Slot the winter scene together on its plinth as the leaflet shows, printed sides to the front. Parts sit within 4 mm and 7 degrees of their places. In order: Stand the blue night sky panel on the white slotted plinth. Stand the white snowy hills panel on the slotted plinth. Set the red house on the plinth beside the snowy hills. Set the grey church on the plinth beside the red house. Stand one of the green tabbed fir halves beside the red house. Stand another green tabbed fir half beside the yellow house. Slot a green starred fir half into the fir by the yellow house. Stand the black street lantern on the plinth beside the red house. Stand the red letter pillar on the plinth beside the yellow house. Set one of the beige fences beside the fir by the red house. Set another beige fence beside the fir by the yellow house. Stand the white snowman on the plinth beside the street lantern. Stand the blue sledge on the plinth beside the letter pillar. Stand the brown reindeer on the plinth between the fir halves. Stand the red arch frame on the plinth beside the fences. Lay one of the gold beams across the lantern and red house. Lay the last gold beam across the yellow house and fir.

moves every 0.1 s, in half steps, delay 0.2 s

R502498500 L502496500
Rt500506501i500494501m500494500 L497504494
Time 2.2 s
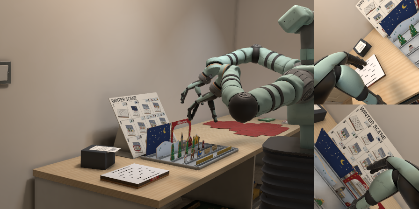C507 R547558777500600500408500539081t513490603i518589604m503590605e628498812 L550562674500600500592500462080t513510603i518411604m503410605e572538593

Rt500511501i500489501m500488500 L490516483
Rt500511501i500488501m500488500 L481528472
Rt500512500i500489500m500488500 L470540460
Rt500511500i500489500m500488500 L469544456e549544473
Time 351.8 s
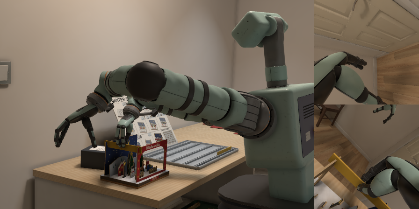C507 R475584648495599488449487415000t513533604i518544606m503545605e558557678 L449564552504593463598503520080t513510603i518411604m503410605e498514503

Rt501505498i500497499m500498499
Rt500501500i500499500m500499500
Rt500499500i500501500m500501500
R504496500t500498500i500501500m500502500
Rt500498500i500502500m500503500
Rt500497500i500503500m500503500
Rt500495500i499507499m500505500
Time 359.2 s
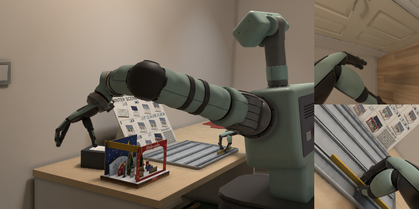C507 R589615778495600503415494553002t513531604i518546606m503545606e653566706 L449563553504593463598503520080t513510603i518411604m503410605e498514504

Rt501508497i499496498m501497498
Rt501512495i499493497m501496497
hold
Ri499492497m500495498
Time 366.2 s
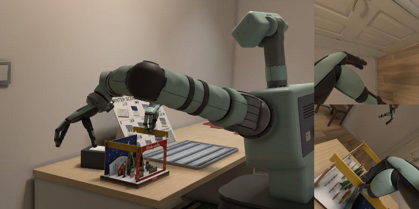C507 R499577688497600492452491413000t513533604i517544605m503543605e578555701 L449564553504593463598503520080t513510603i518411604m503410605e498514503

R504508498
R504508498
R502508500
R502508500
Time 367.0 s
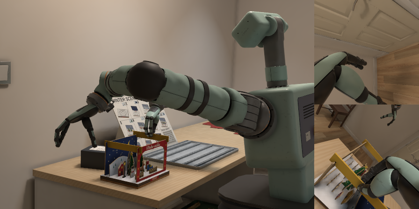C507 R500582688496599490453489412000t513533604i517544605m503543605e579558701 L449564553504593463598503520080t513510603i518411604m503410605e498514503

hold
hold
R502500500498500498500
R502502502496498496500
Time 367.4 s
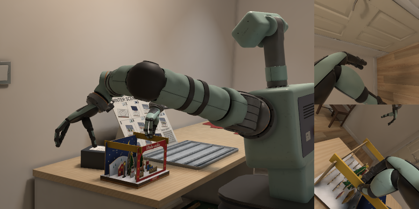C507 R500583688496599490453489412000t513533604i517544605m503543605e579559700 L449564553504593463598503520080t513510603i518411604m503410605e498514503

R502502502
R502502500
hold
hold
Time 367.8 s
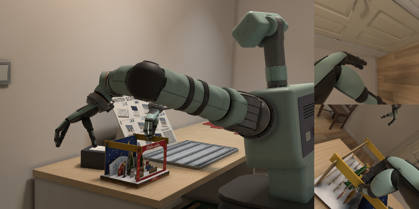C507 R499584688498599488454489412000t513533604i517544605m503543605e578558700 L449564553504593463598503520080t513510603i518411604m503410605e498514503

Rt501508497i500495498m500497498
Rt500503499i500498499m500499499
Rt500499500i500501500m500501500
Rt500499500i500501500m500501500
Rt500498500i500502500m500502500
Rt500498500i500502500m500503500
Rt500494500i500507500m500507500
Rt500489500i500512500m500512500
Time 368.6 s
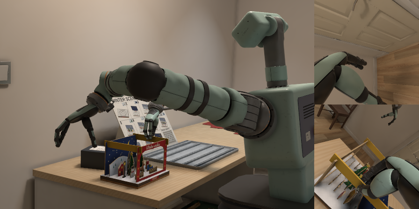C507 R500584688498599489454489412003t513531604i517546605m503545605e578558700 L449564553504593463598503520080t513510603i518411604m503410605e498514503

Rt500484500i500516500m500516500
Rt500482500i500517500m500517500
Rt500481500i500518500m500518500
Rt500481500i500518500m500518500
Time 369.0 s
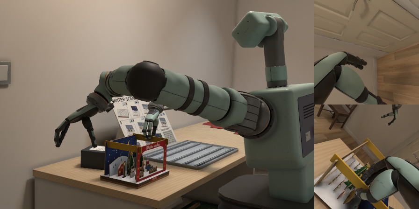C507 R500584688498599488454489412029t513518604i517560606m503560605e578558700 L449564553504593463598503520080t513510603i518411604m503410605e498514503

Rt500484500i500518500m501518500
Rt500486499i500514499m501516500
Ri500509498
hold
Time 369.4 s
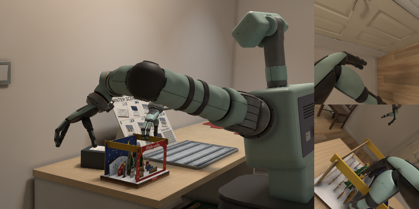C507 R500584688498599488454489412069t513498605i517580606m503579606e578558700 L449564553504593463598503520080t513510603i518411604m503410605e498514503

hold
hold
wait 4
R502494500
R502478500
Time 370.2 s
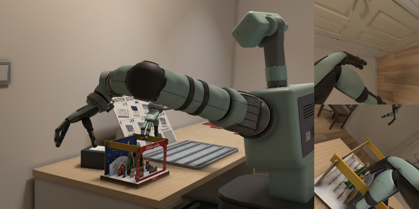C507 R500584688498599488454489412081t513490603i517586605m504589606e578558700 L449564553504593463598503520080t513510603i518411604m503410605e498514503

R504458498
R510442501
R520432504
R539436510
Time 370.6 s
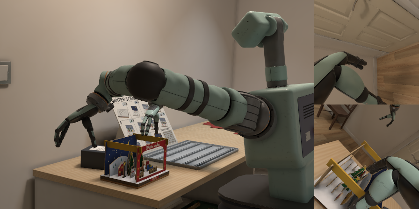C507 R500578688498599489454489412081t513490603i517586605m504589606e578556700 L449564553504593463598503520080t513510603i518411604m503410605e498514503

R556442516
R566450520
R570456520
R568460520
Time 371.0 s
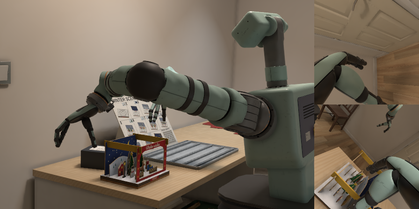C507 R510564692498599489454489412081t513490603i517586605m504589606e586549707 L449564553504593463598503520080t513510603i518411604m503410605e498514503

R560462519
R547472513
R531480508
R518488504
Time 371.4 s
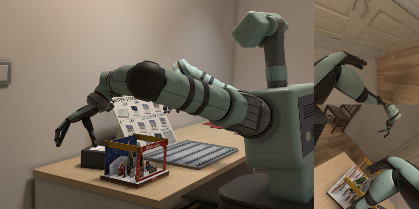C507 R523557695498599489454489412081t513490603i517586605m504589606e597546713 L449564553504593463598503520080t513510603i518411604m503410605e498514503

hold
hold
hold
hold
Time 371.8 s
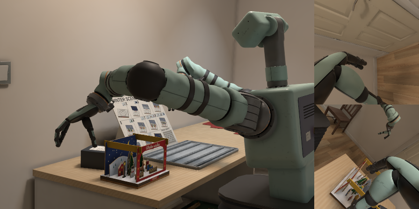C507 R525556696498599488454489412081t513490603i517586605m504589606e599545713 L449564553504593463598503520080t513510603i518411604m503410605e498514503

hold
hold
hold
hold
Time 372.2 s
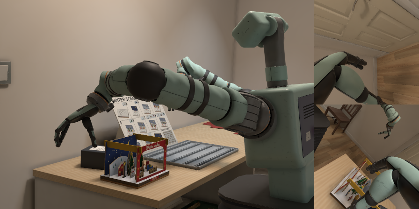C507 R525556696498599488454489412081t513490603i517586605m504589606e599545713 L449564553504593463598503520080t513510603i518411604m503410605e498514503

hold
hold
hold
hold
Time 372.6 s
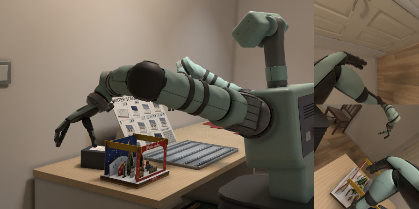C507 R525556696498599488454489412081t513490603i517586605m504589606e599545713 L449564553504593463598503520080t513510603i518411604m503410605e498514503

done
